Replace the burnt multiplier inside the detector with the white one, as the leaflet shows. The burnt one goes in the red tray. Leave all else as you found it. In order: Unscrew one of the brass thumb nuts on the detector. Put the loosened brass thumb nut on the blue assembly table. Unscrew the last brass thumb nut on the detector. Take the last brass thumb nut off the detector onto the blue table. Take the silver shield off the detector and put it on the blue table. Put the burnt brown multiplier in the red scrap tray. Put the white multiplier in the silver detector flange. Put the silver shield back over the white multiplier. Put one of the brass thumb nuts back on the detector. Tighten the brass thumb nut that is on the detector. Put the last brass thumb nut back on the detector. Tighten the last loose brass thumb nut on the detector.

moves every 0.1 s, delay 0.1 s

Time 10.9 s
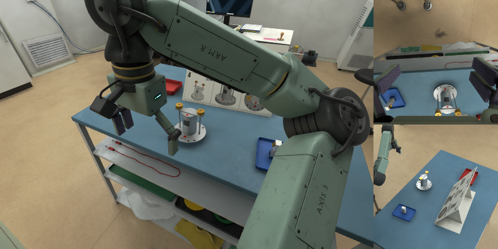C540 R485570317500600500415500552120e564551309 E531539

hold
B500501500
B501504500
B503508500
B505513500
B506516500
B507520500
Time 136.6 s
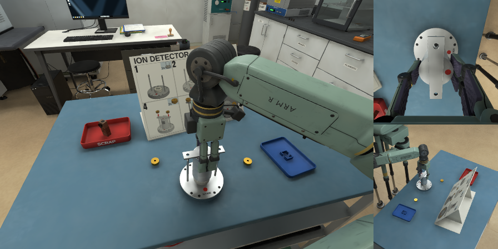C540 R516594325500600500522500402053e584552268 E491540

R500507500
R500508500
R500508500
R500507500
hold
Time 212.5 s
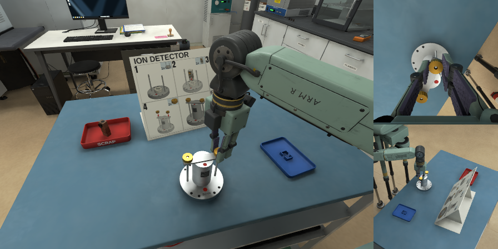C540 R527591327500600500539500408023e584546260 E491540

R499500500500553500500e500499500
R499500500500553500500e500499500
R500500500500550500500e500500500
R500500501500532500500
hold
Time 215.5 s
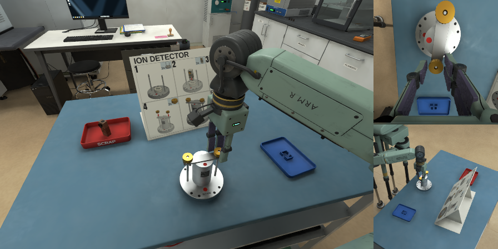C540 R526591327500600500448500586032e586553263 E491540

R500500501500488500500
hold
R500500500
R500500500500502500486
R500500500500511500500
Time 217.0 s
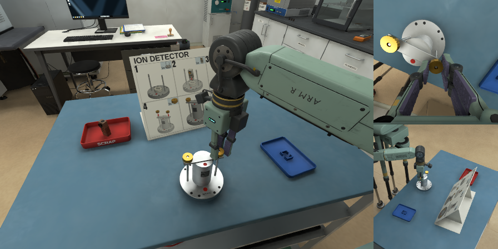C540 R526591327500600500587500550023e584546259 E491540

R500500500500553500500e501503502
R500500500500553500500e500499499
R500500500500552500500e499499499
R500500500500553500500e501503501
R500500500500552500500e500500500
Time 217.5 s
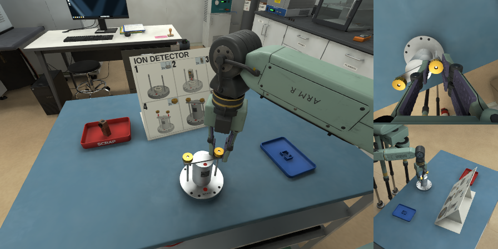C540 R526591327500600500589500455023e584546260 E491540

R500500500500553500500e500499500
R500500500500553500500e501503501
R500500500500553500500e499498499
R500500500500550500500e500501501
R499499500500532500500e502505503
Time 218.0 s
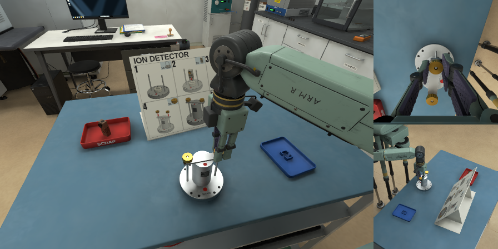C540 R527591327500600500514500401023e584546260 E491540

hold
hold
hold
R499499500500501500540
R499499500500501500540
R499499500500500500540
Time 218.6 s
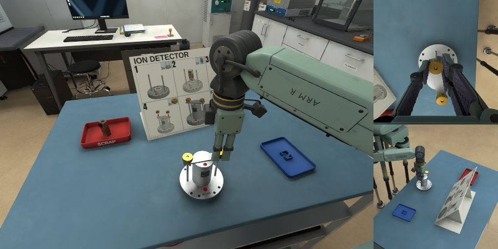C540 R527591327500600500504500400024e584547260 E491540

R499500500500500500540
R500500500500500500536
R500500500
hold
hold
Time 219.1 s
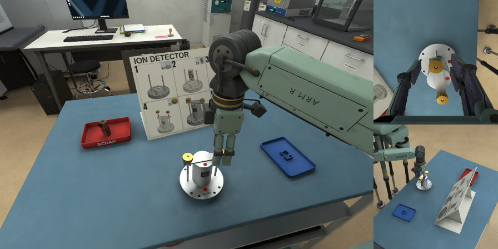C540 R526591327500600500504500400064e584547260 E491540

hold
hold
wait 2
R500496500
R500488500
R500475500e496493502
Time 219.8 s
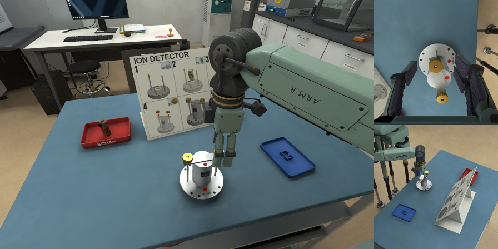C540 R526587327501600500504500400069e584546260 E491540

R500461501e496495508
R500455500e495495512
R500457500e495496514
R500466500e495497512
R500478500e496498510
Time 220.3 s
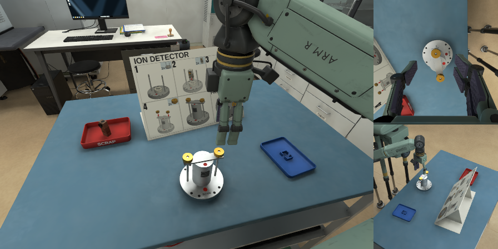C540 R526566327500600500504500400069e581543266 E491540

R500488500e498500507
hold
hold
hold
hold
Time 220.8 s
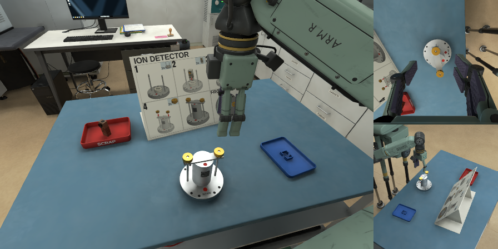C540 R526564327500600500504500400069e581543268 E491540

hold
hold
hold
hold
hold
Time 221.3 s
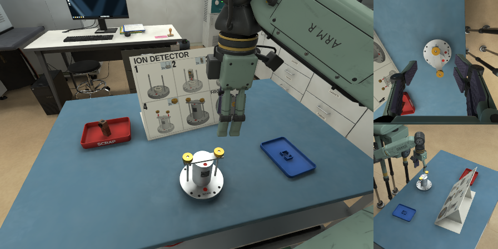C540 R526564327500600500504500400069e581543268 E491540

done
